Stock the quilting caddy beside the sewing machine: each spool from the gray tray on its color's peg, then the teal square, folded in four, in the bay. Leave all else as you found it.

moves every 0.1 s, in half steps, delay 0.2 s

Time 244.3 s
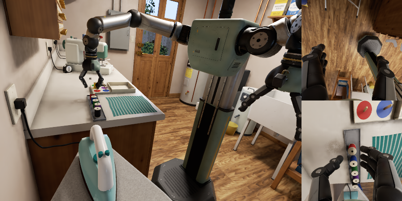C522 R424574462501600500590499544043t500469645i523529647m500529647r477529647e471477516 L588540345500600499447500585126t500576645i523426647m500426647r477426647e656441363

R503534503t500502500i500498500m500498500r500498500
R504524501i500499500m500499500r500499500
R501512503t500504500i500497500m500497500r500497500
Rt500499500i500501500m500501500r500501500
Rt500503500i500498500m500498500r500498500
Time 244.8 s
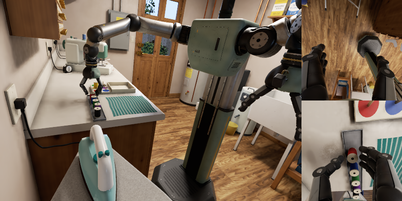C522 R424584462500600500590500543038t500472645i523526646m500527646r477527646e470483515 L588540345500600499447501585126t500576645i523426647m500426647r477426647e656441363

Rt500501500i500499500m500499500r500499500
Rt500505500i500495500m500495500r500495500
hold
Rt500504500i500495500m500495500r500495500
Rt500504500i500495500m500495500r500495500
Rt500504500i500495500m500495500r500495500
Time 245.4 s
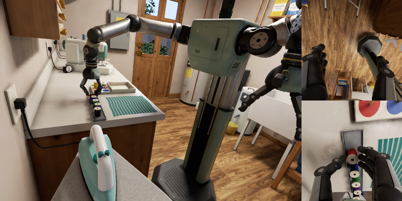C522 R424584462500600500590500543029t500476645i523522646m500523646r477522646e470483515 L588540345500600499447501585126t500576645i523426647m500426647r477426647e656441363

Rt500501500i500501500m500499500r500501500
Rt500504498i500500499m500498498r500500499
Rt500507497i500499499m500496498r500499499
Rm500495498
Rt500506498i500497499m500493498r500497499
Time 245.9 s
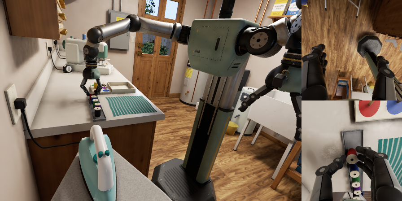C522 R424584462500600500590500543026t500478645i523519646m500521647r477519646e470483515 L588540345500600499447501585126t500576645i523426647m500426647r477426647e656441363

Ri500498500r500498500
Rt500505499
hold
Rm500492498
R501494503t500506499i500499500r500499500
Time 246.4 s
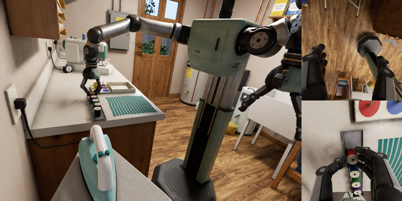C522 R424584462500600500590500543024t500480644i523516646m500522647r477516646e470483515 L588540345500600499447501585126t500576645i523426647m500426647r477426647e656441363

R501478503
R503456503
R502434511i500499500m500490498r500499500
R501426526
R498442557
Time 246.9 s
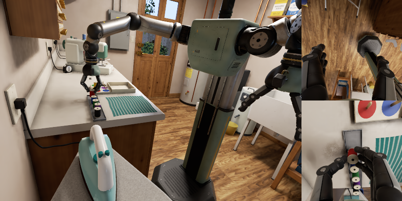C522 R424578462500600500590500543024t500481644i523515646m500522647r477515646e471481516 L587540345500600499447501585126t500576645i523426647m500426647r477426647e656441363

R498468587e503476567
R495488600e505486574
R494498602e506496570
R497502584501500498500
R498502557
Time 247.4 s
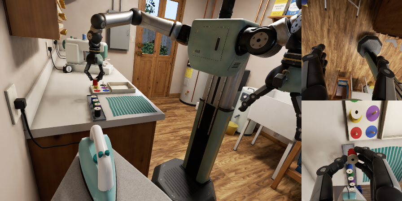C522 R423567482500600500590501543024t500481645i523514646m500522647r477514646e472472532 L588540345500600499447500585126t500576645i523426647m500426647r477426647e656441363

R500500528
hold
hold
hold
hold
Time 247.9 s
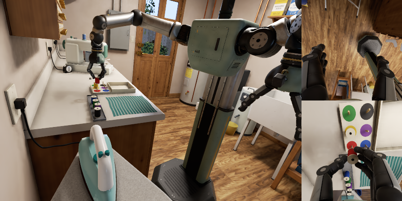C522 R422568492500600500590500543024t500481645i523514646m500522647r477514646e473473542 L588540345500600499447501585126t500576645i523426647m500426647r477426647e656441363

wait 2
R499504504499500497500
R494512504498500493500
R497518503
R499520502
R501522503
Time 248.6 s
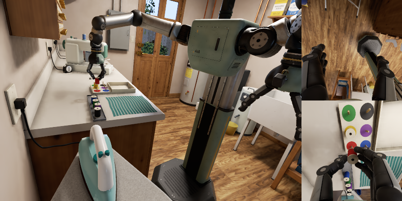C522 R421569493503600499590498543024t500481645i523514646m500522647r477514646e472474540 L588540345500600499447501585126t500576645i523426647m500426647r477426647e656441363

R502522501
R504524501
R501526503
R501526503
R502524501
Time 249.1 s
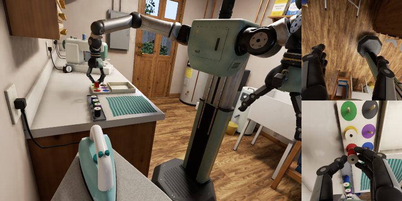C522 R421576493504600499590497543024t500481645i523514646m500522647r477514646e472477539 L588540345500600499447501585126t500576645i523426647m500426647r477426647e656441363

R502514501
hold
hold
hold
Rt500505499i500499500m500492498r500499500
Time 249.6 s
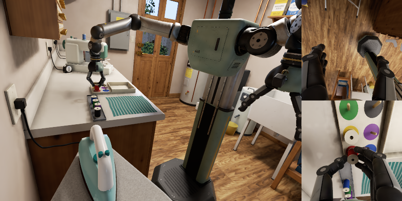C522 R421581492504600499590497543024t500481645i523514646m500522647r477514646e471480539 L588540345500600499447501585126t500576645i523426647m500426647r477426647e656441363

Rt500502500m500497500
Rt500499500i500501500m500501500r500501500
hold
Rt500499500i500502500m500501500r500502500
Rt500499500i500502500m500501500r500502500
Rt500497500i500504500m500503500r500504500
Rt500493500i500508501m500505500r500508501
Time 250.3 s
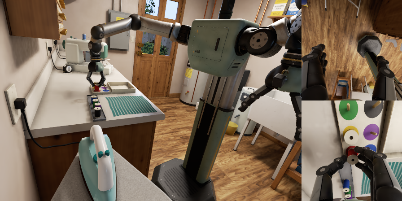C522 R421581493504600499590497543027t500479645i523515646m500524647r477515646e471480539 L588540345500600499447501585126t500576645i523426647m500426647r477426647e656441363

Rt500494500i500508501m500503499r500508501
Rt500497500m500500499
Rt500499500m500498499
Ri500502500m500498500r500502500
R502496501t500498500i500503500m500500501r500503500
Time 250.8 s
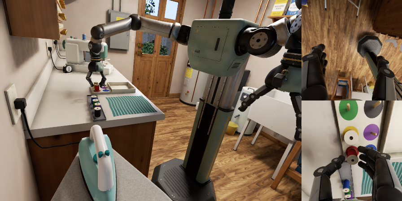C522 R421581493504600499590497543035t500474645i523524646m500526646r477524646e471480539 L588540345500600499447501585126t500576645i523426647m500426647r477426647e656441363

R502480501t500495500i500505500m500503500r500505500
R503460497
R508450479t500497500
R511452457501500503500
R517470430m500501500
R522494412
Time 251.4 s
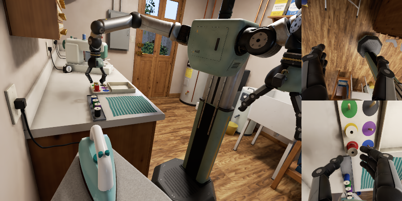C522 R422573489503600499590498543042t500469645i523529646m500529647r477529646e472477539 L588540345500600499447501585126t500576645i523426647m500426647r477426647e656441363

R523506404502500501500e496502420
R520506405501500503500e500500419
R522506406
R524506413499500502500
R519502430
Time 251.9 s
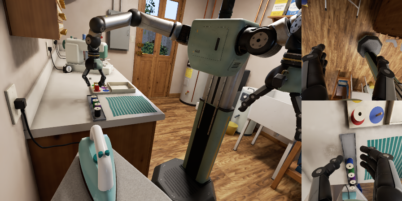C522 R427572465501600501590499543043t500469645i523529646m500529647r477529646e471475522 L587540345500600499447501585126t500576645i523426647m500426647r477426647e655441363

R512502455
R506500479
hold
hold
hold
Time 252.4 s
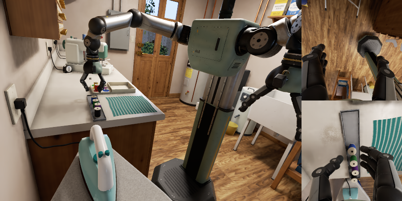C522 R431573450501600501590499543043t500469645i523529646m500529647r477529646e472477508 L588540345500600499447500585126t500576645i523426647m500426647r477426647e656441363

hold
hold
hold
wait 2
R501514503499498502500
R500530500t500502500i500498500m500498500r500498500
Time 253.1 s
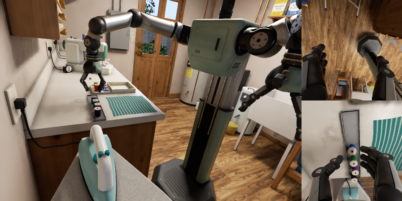C522 R431573450501600500590499543043t500469645i523529646m500529647r477529646e472477508 L588540345500600499447500585126t500576645i523426647m500426647r477426647e656441363

R500540500i500499500m500499500r500499500
R502540501t500506499i500497500m500497500r500497500
R501534503t500503500
R500524504i500499500m500499500r500499500
R500512504t500505499i500497500m500497500r500497500
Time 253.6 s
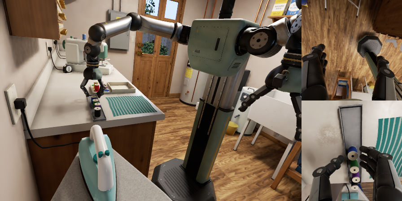C522 R431582450500600500590500544038t500472645i523527646m500527647r477527646e472482506 L588540345500600499447500585126t500576645i523426647m500426647r477426647e656441363

Rt500501500i500499500m500499500r500499500
Rt500499500m500499500
Rt500501500i500499500m500499500r500499500
Rt500504500i500495500m500495500r500495500
hold
